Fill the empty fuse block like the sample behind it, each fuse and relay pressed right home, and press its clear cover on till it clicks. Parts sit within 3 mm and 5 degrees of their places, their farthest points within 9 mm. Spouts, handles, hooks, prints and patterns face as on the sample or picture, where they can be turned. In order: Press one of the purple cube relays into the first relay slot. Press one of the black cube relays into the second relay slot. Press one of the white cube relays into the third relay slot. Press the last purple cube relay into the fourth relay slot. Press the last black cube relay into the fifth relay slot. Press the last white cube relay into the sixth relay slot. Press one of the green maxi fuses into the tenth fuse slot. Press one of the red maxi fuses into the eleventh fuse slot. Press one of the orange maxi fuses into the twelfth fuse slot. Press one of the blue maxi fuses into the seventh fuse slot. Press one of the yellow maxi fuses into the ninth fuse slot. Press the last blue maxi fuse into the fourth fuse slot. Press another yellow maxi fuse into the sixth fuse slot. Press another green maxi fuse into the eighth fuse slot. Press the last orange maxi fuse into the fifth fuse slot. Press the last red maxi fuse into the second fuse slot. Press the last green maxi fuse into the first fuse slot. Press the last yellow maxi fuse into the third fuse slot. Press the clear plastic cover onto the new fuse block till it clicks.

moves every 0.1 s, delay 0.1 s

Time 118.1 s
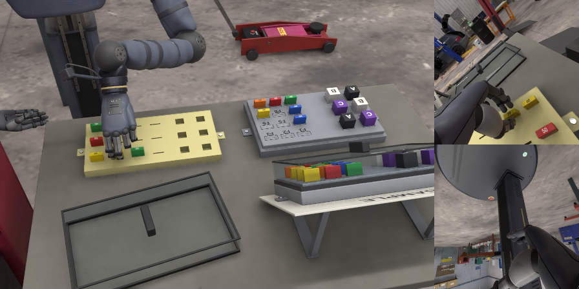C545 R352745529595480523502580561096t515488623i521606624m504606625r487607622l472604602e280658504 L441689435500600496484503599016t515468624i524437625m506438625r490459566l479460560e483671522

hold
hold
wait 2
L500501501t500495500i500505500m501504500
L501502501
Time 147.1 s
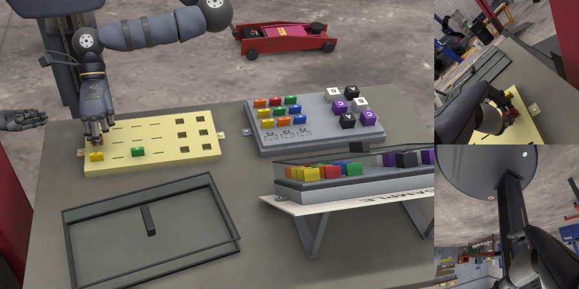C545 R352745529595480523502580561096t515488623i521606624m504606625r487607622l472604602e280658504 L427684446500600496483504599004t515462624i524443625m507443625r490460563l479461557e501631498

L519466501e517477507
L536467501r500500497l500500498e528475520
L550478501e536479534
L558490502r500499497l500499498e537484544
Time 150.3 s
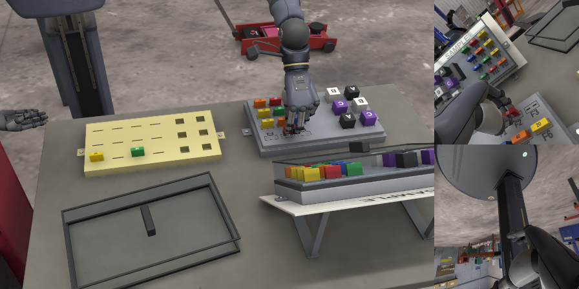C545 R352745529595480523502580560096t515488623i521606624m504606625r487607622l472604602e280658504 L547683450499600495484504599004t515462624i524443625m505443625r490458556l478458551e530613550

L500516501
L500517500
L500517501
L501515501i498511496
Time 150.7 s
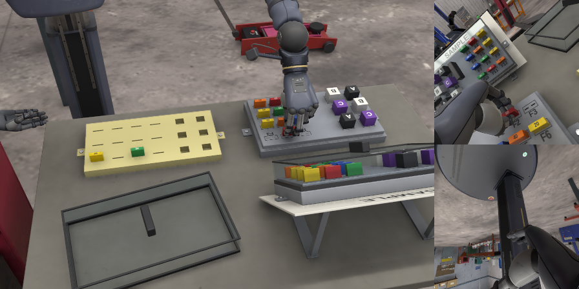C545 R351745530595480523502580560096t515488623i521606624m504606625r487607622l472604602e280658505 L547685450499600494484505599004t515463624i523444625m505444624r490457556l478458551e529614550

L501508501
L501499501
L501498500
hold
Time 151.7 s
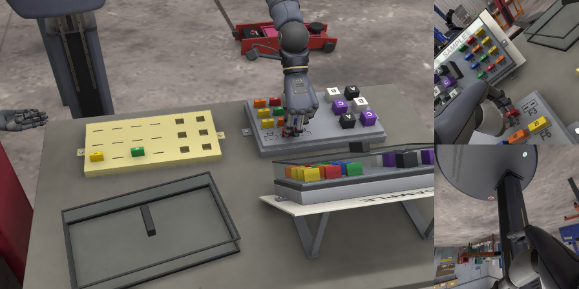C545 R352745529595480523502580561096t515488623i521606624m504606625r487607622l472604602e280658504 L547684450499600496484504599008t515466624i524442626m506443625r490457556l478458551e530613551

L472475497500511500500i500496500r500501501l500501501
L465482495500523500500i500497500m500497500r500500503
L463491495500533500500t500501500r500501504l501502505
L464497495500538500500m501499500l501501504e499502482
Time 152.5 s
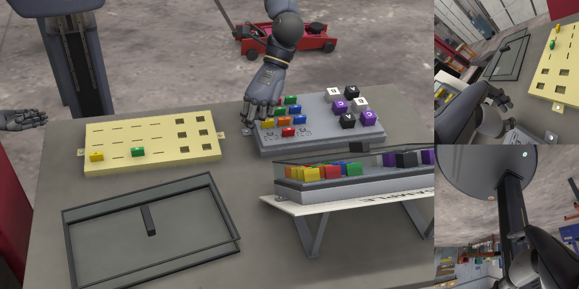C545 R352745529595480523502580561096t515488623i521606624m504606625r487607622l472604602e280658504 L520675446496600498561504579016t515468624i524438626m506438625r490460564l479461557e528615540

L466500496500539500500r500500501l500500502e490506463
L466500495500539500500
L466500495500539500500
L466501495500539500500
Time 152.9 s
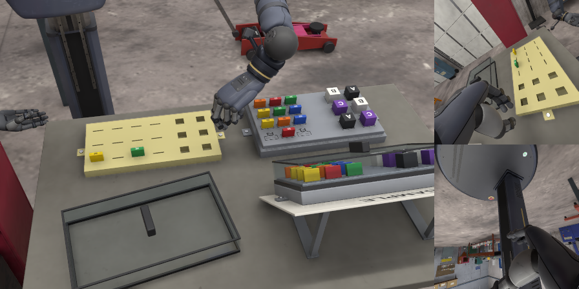C545 R352745529595480523502580561096t515488623i521606624m504606625r487607622l472604602e280658504 L505674444496600500594504533016t515468624i524438626m507438625r490460566l479461559e523618523

L467500496500539500500
L466500496500539500500
L466500496500539500500e474496461
L466500495500538499500
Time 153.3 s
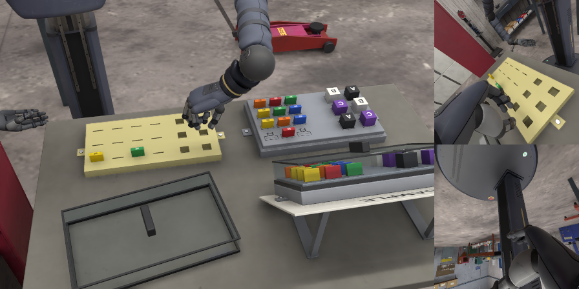C545 R352745529595480523502580561096t515488623i521606624m504606625r487607622l472604602e280658504 L491674442496600502597504475016t515468624i524438626m507438625r490460566l479461559e513619506

L466499495500538499500
L465500496500539500500
L466500496500539500500
L466501496500538500500e466491470
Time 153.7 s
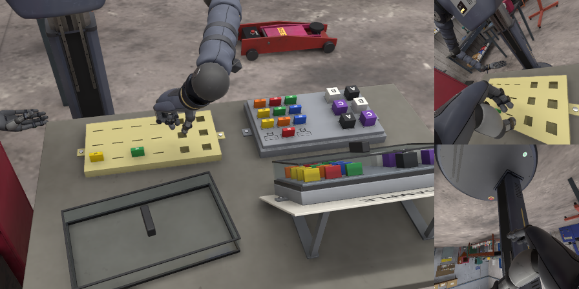C545 R352745529595480523502580561096t515488623i521606624m504606625r487607622l472604602e280658504 L476674440498600503567504426016t515468624i524438626m507438625r490460566l479461559e499618492

L464503496500537500500e465484471
L460510495500531500500e463490475
L457518495500522500500e463503480
L469526496500512500500e471512488
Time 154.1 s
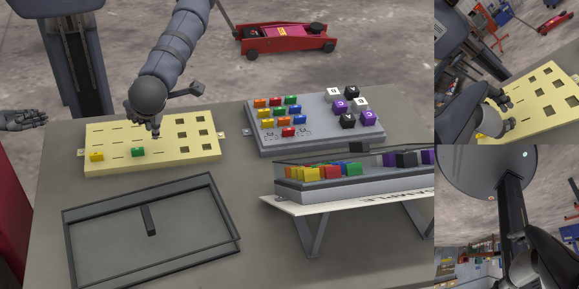C545 R352745529595480523502580561096t515488623i521606624m504606625r487607622l472604602e280658505 L460677438500600504523504403016t515468624i524438626m507438625r490460566l479461559e484615481

L485529499e483515495
L497524500
L500516500
L500508500
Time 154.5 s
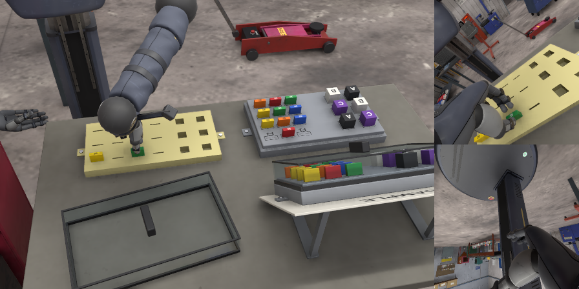C545 R352745529595480523502580561096t515488623i521606624m504606625r487607622l472604602e280658504 L454688437500600504517504401016t515468624i524438626m507438625r490460566l479461559e478620480

hold
hold
hold
hold
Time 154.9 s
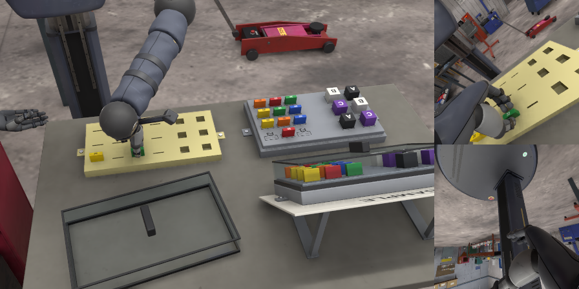C545 R352745529595480523502580561096t515488623i521606624m504606625r487607622l472604602e280658504 L453689437500600504517504402016t515468624i524438626m507438625r490460566l479461559e478621480

hold
L500500499t500495500i500506500m500505500
L500501499
Lt500495500i500506500m500505500
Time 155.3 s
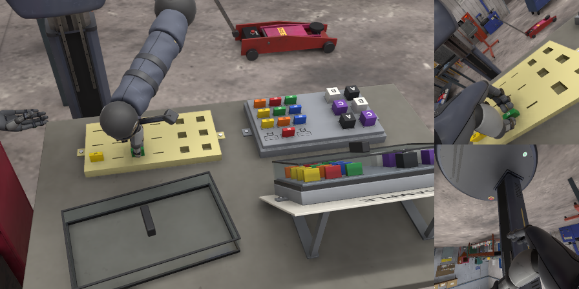C545 R352745529595480523502580561096t515488623i521606624m504606625r487607622l472604602e280658505 L454689437500600504517504402011t515466624i524441626m507440625r490460566l479461559e478621480

Lt499500500i500506500m500505500
Lt500495499i499503499m500502499
L500500500t501485495i498507497m499505497r500500498l500499498
L500494500t503476490i497509495m499508495r500500497l501500497
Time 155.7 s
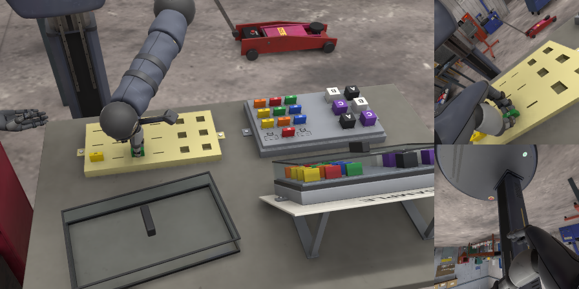C545 R352745529595480523502580560096t515488623i521606624m504606625r487607622l472604602e280658505 L453689437500600504517504402006t515465625i524444626m507443625r490460566l479461559e478621480

L501486500t503476490i498511495m499510495l501500497
L502474500i498513495m499511495r500500497l501500498
L506467501500497500500r500500497l500500498
L519465503500486500500l500500498e525481508
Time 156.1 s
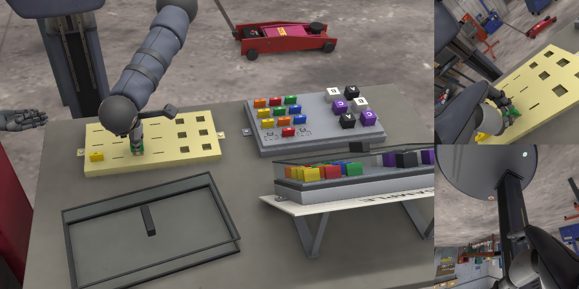C545 R352745529595480523502580561096t515488623i521606624m504606625r487607622l472604602e280658505 L454682437500600504517504402004t515463624i525444625m506443625r490460562l479461556e482616481

L533470505501475500500r500500497l500500498e536484518
L541481505500466500500e541491523
L542491505500462500500r500499497l500499498e541498528
L540497506500461501500e540501531
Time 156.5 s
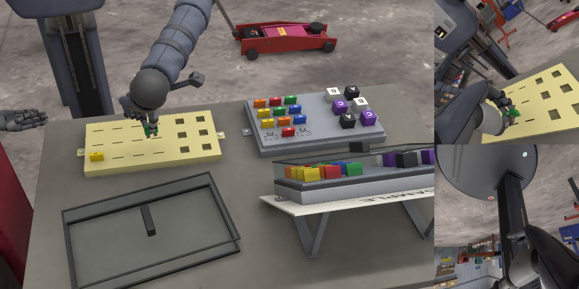C545 R352745529595480523502580561096t515488623i521606624m504606625r487607622l472604602e279658504 L468671439499600503554503416004t515463624i525444626m506443625r491460559l479461553e498612490

L539499506500461501500e538501535
L539500506500461500500r499499499l500499499e535501536
L540500506500462500500e532501537
L540500505500462500500e529500539
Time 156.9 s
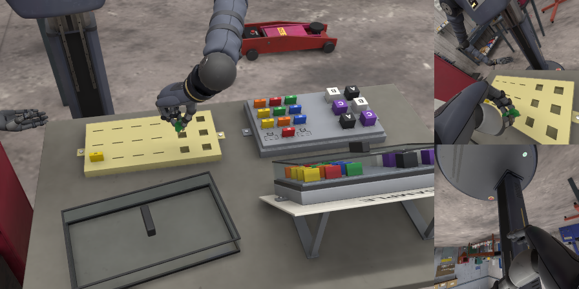C545 R352745529595480523502580561096t515488623i521606624m504606625r487607622l472604602e280658505 L485670442497600503592504460004t515463624i525444626m506443625r490459557l478459552e513612505

L539500505500461500500r500499499l500499499e527498542
L539500506500461500500
L539500506500461500500
L539499505499462500500
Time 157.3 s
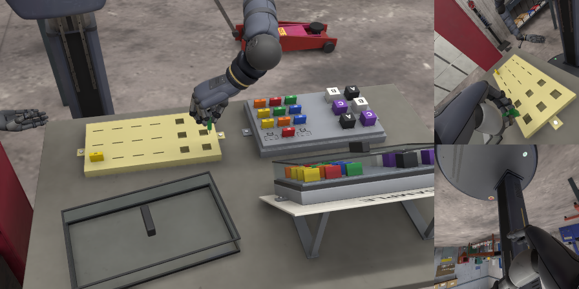C545 R352745529595480523502580561096t515488623i521606624m504606625r487607622l472604602e279658504 L502670444496600501599504517004t515463624i525444626m506443625r490458556l478458551e523612523

L539500506499462500500
L539500506500461500500e512492537
L539500505500461500500
L538499505500461500500
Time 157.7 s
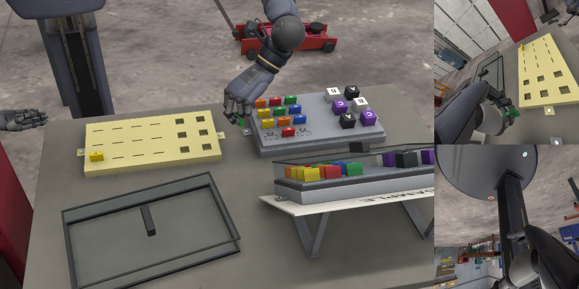C545 R352745529595480523502580561096t515488623i521606624m504606625r487607622l472604602e279658504 L519671446496600499573504568004t515463624i525444626m506443625r490458556l478458551e529609539

L538500505500461499500
L539499505500461499500
L539500506500462500500
L543502506499463500500
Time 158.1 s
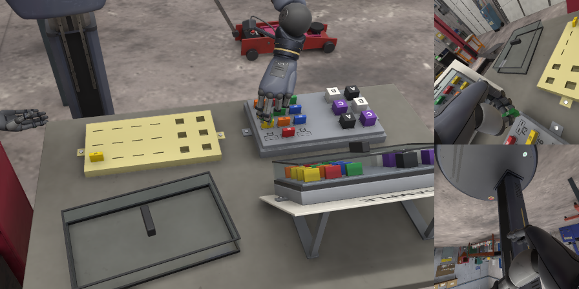C545 R352745529595480523502580561096t515488623i521606624m504606625r487607622l472604602e279658504 L536670449498600497524503597004t515463624i525444626m506443625r490458556l478458551e530607550

L546506506499466500500e501495507
L543514505500478500500i496513494r500499500
L537521504500490500500
L522523503
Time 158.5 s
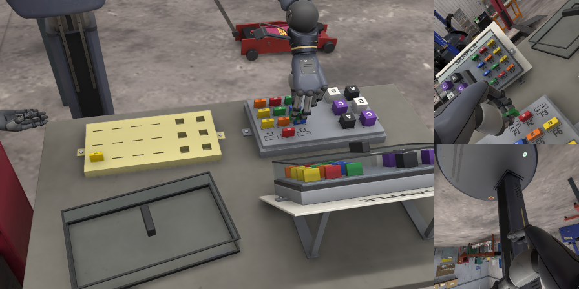C545 R352745529595480523502580560096t515488623i521606624m504606625r487607622l472604602e280658505 L554675451499600496484504599004t515463624i524444625m506443625r490457556l478458551e530607550

L508518501
L501510500
L499503500500500499500
hold
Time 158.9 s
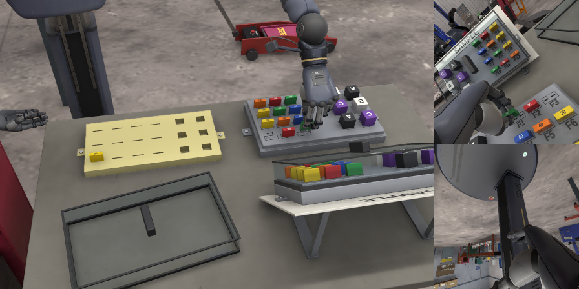C545 R352745529595480523502580561096t515488623i521606624m504606625r487607622l472604602e280658505 L558681452499600496483504598004t515463624i523444625m506444625r490457556l478458551e530609548

hold
L499501500500501501500
L499501500500502501500
L499502500500501501500
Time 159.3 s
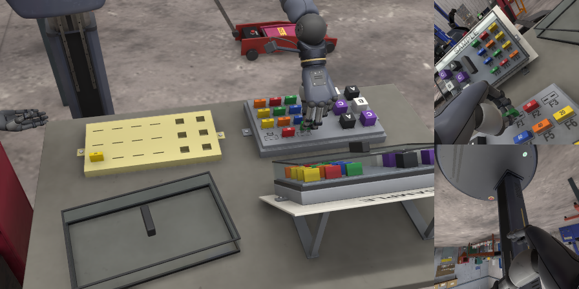C545 R352745529595480523502580561096t515488623i521606624m504606625r487607622l472604602e280658505 L558681452499600496484504599004t515463624i523444625m506444625r490457556l478458551e530610548

L499503500
L499505500
L500507500
L500509500
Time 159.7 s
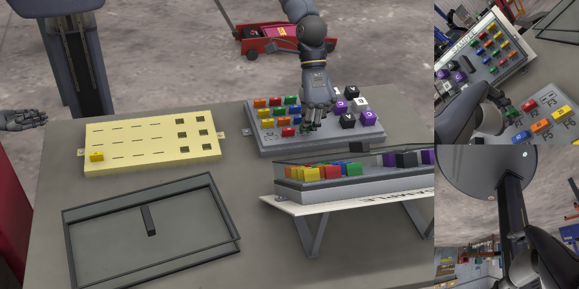C545 R352745529595480523502580561096t515488623i521606624m504606625r487607622l472604602e280658504 L558683451499600496484504599004t515463624i523444625m506444625r490457556l478458551e530610548

L500512500
L500516500
L501518501
L501518501
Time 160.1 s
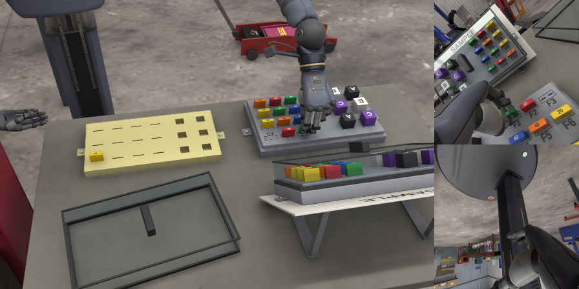C545 R351745530595480523502580560096t515488623i521606624m504606625r487607622l472604602e280658505 L557685451499600495484505599004t515463624i523444625m506444625r490457556l478458551e529611547

L501514501
L501505500i498512496
L501500500
L501499500
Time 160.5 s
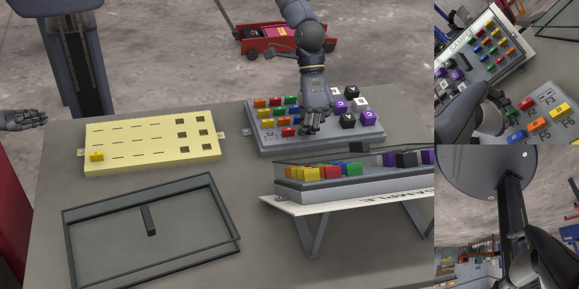C545 R352745529595480523502580560096t515488623i521606624m504606625r487607622l472604602e280658505 L557686451499600495484504599004t515464624i523445625m506445624r490457556l478458551e529611547

hold
hold
Lt502482493i498509496m500508496
L500499500t501494498i499503499m500503499
L500492500t500501500i500499500m500499500
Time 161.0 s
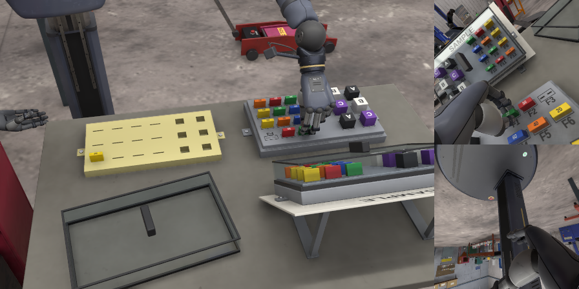C545 R352745529595480523502580561096t515488623i521606624m504606625r487607622l472604602e280658505 L557685451499600496484504599005t515464624i523444626m506444625r490457556l478458551e530611547

L497483500500501500500t500502500i500498500m500498500
L483474497500504500500t500503500i500497500m500497500
L465474496500509500500t500504500i500494500m500495500r500501501l500500501e502489506
L454483494500521500500t500503500r500503503l500502504e500493503
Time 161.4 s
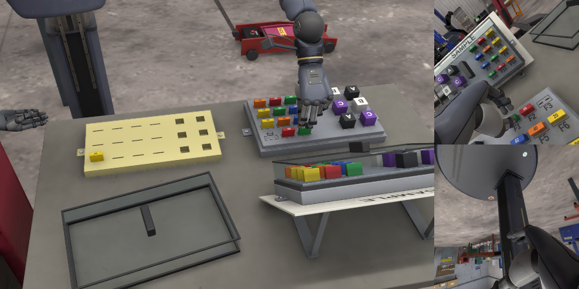C545 R352745529595480523502580560096t515488623i521606624m504606625r487607622l472604602e280658504 L550676450498600496491504599012t515468624i523440626m506440625r490457556l478458551e530608550

L449493493500532500500m500497500r500503504l501503504e500499493
L449499492500538500500r500501506l500501504e498505486
L451499493500540500500r500500504l501500502e498507479
L451500494501540501500r500501503l500500502
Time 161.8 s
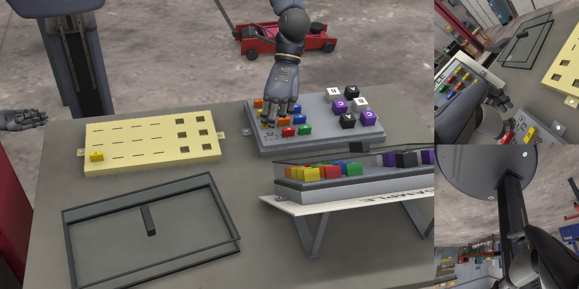C545 R352745529595480523502580561096t515488623i521606624m504606625r487607622l472604602e280658504 L529675447497600497542504591017t515469624i523437626m506438625r490460562l478460556e529609545

L451500493500540501500r500500502
L451500493500540500500r500500502l500500502
L452501493500540500500r500500502
L452500493500540500500r500500502l501500502e486504459
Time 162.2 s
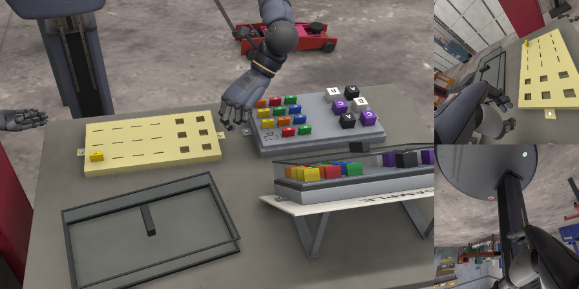C545 R352745529595480523502580561096t515488623i521606624m504606625r487607622l472604602e279658504 L508674444496600499586504552017t515469624i523437626m506437625r490460565l478460558e526612531

L452500493500540500500e482503455
L452500493500539500500e479503455
L451501493500539500500e475503454
L451500493500539500500e471502455
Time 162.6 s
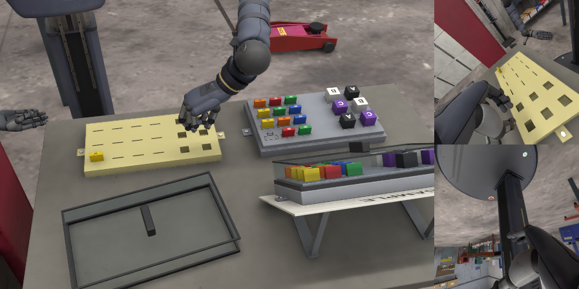C545 R352745529595480523502580561096t515488623i521606624m504606625r487607622l472604602e280658504 L487675441496600501600504495017t515469624i523437626m506437625r490460566l479461559e518614512

L452500493500540500500e466502456
L452500494500540500500e462502457
L451499493500539500500e457501458
L451499493500539500500e453499461
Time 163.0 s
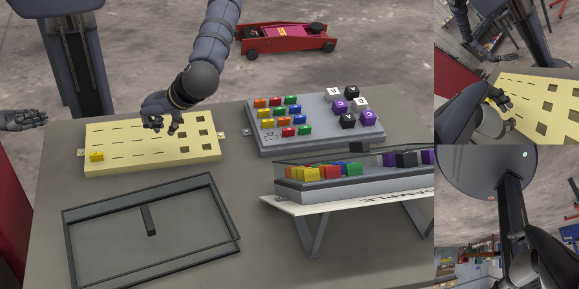C545 R352745529595480523502580561096t515488623i521606624m504606625r487607622l472604602e280658504 L466674438497600503580504440017t515469624i523437626m506437625r490460566l479461559e502614493

L451500494500539500500e449500463
L450501494500540500500e445499468
L449503493500538500500e440499471
L448510493500528499500e440504477
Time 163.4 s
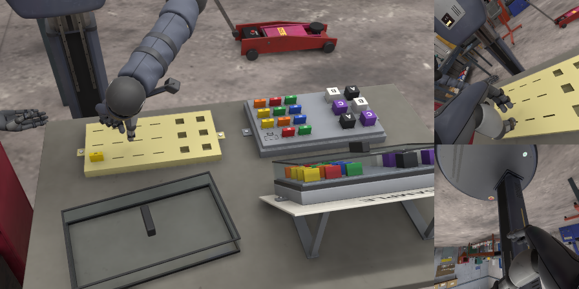C545 R352745529595480523502580561096t515488623i521606624m504606625r487607622l472604602e280658504 L445675435499600504533504406017t515469624i523437626m506437625r490460566l479461559e478614479

L449518493500518500500e442510484
L465526496500509500500
L484528498
L496524500
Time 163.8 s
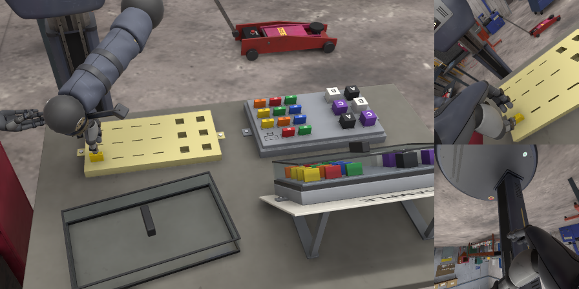C545 R351745529595480523502580561096t515488623i521606624m504606625r487607622l472604602e279658504 L429685433501600505517504401017t515469624i523437626m506437625r490460566l479461559e459620474

L500517500
hold
L500502500
hold
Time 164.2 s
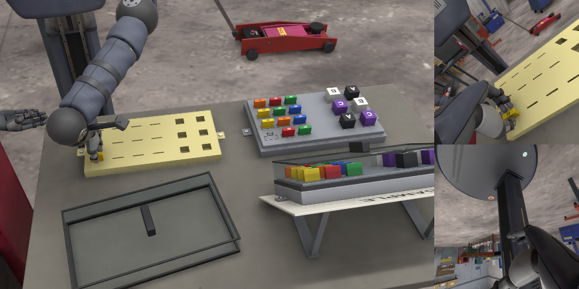C545 R352745529595480523502580561096t515488623i521606624m504606625r487607622l472604602e279658504 L429689433500600504517504402017t515469624i523437626m506437625r490460566l479461559e457622475

hold
hold
hold
L500501499t500496500i500506500m501505500
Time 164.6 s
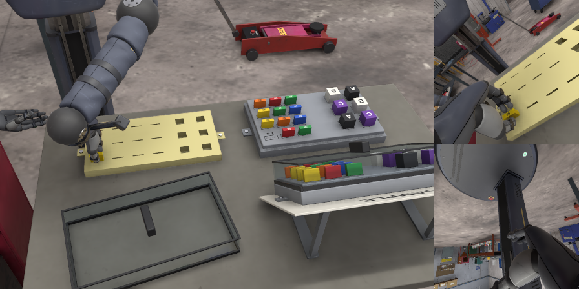C545 R352745529595480523502580561096t515488623i521606624m504606625r487607622l472604602e279658504 L429689433500600504517504402017t515469624i523437626m506437625r490460566l479461559e458622475

hold
Lt500496500i500506499m500505500
Lt500496500i500506499m500505500
Lt500501500i500506500m500505500
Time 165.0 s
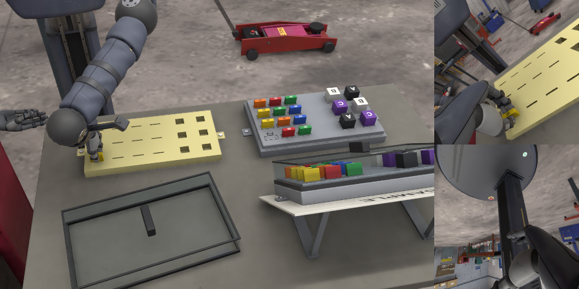C545 R352745529595480523502580561096t515488623i521606624m504606625r487607622l472604602e279658504 L429690433500600504517504402007t515466625i524444625m506443626r490460566l479461559e457622475

L500499500t500496499i500502499m500502499
L500494499t501486495i499505497m499504497r500499498l500500499
L501486499t503476491i498507496m499507495r500500497l500500497
L502475500t503476490i498510496m499510495r500500497
